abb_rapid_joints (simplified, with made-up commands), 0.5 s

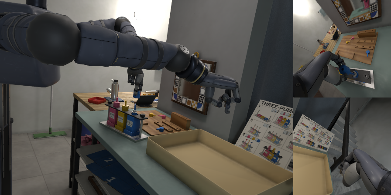R joints 92 62 -94 96 41 -41 59, 688 -331 297, 43 1 -90, 90 -1 43, 0, tips 21 44 80, 18 47 124, 6 44 75, -10 40 66, -22 39 60. L joints 108 22 -114 111 87 -103 159, 467 144 225, 0 0 -100, -26 -97 0, 25, tips 15 -27 124, 24 -68 125, 7 -67 125, -10 -42 56, -22 -42 51. Torso joints 788. Base. Camera 357 -963 456, 14 97 -22, 99 -11 12
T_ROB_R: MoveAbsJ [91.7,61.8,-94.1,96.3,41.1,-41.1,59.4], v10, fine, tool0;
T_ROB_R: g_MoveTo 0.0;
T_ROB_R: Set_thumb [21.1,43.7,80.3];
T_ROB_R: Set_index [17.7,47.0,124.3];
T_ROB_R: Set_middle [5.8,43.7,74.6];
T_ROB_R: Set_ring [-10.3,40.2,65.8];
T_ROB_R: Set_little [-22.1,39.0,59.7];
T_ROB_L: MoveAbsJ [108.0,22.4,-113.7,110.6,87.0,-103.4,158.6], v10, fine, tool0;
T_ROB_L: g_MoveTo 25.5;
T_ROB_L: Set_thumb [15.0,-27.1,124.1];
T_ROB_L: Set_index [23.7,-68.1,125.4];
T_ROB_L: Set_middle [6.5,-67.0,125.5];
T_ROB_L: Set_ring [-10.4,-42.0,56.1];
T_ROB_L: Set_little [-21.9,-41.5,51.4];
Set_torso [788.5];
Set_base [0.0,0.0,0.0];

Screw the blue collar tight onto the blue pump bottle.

T_ROB_R: MoveAbsJ [91.5,61.8,-94.1,96.4,40.9,-41.1,59.6], v10, fine, tool0;
T_ROB_R: Set_thumb [21.1,43.9,80.0];
T_ROB_R: Set_index [17.5,47.7,124.8];
T_ROB_R: Set_ring [-10.3,40.2,65.7];
T_ROB_R: Set_little [-22.5,38.3,60.0];
T_ROB_L: MoveAbsJ [104.6,18.9,-119.9,109.1,83.9,-97.2,162.2], v150, fine, tool0;
T_ROB_L: g_MoveTo 10.9;
T_ROB_L: Set_thumb [16.0,-37.8,121.5];
T_ROB_L: Set_index [23.3,-62.8,124.3];
T_ROB_L: Set_middle [6.3,-62.2,123.6];
T_ROB_L: Set_ring [-10.6,-42.2,55.8];
T_ROB_L: Set_little [-21.7,-41.5,50.9];
Set_torso [789.7];
